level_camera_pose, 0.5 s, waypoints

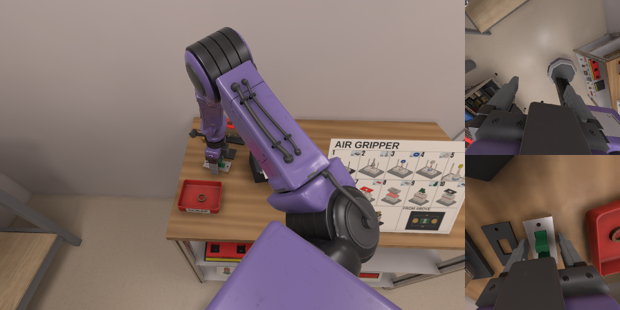R -60 651 507, 0 100 -1, -25 -1 -97, 62. L -544 161 -180, 0 100 0, 64 0 77, 94. Base. Head -50 49. Camera 670, 0 76 65, 100 0 0
R485663377500600499475499403062 L364540205500600500564500577094 B500500500 E500500

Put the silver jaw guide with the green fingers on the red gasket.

R485663377500600500474500403038 E501500
